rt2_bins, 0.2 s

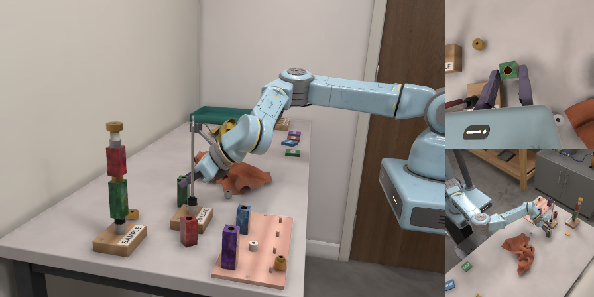R 688 251 69, 79 4 -62, 5 -100 0, 34. Base. Camera 420 1055 399, 21 -93 -29, -97 -23 3

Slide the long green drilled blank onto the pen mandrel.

0 132 129 120 130 128 128 136 128 128 128
